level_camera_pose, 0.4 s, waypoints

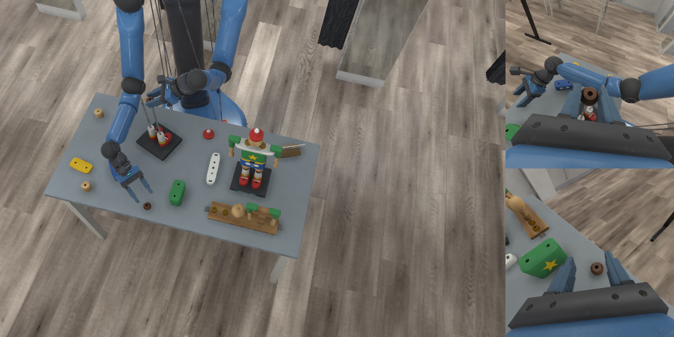R -367 1551 639, 54 56 -63, -76 0 -65, 54. L -323 1281 923, -83 56 -2, -2 0 100, 32. Base. Camera 1637, 5 89 45, 100 -5 0
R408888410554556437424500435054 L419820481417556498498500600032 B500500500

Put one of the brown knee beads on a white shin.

R409895406554556437424500435054 L419824481417556498498500600000
